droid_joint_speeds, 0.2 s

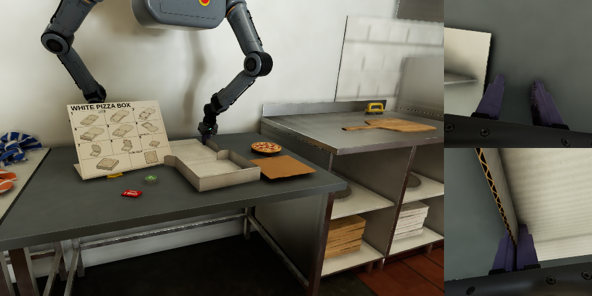R joints -39 7 -7 95 6 -34 14, 211 -255 19, 38 -4 -92, 13 99 1, 7. L joints 52 27 -117 66 -61 -19 46, 312 320 32, -23 33 -92, 97 1 -24, 40. Torso joints 680. Base. Camera -1005 526 461, 76 -57 -31, -59 -81 2

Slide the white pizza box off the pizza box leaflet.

[0.00, 0.00, 0.00, 0.00, 0.00, 0.00, 0.00, 0.99, 0.00, 0.00, 0.00, 0.00, 0.00, 0.00, 0.00, 0.58, 0.000, 0.000, 0.000, 0.00]
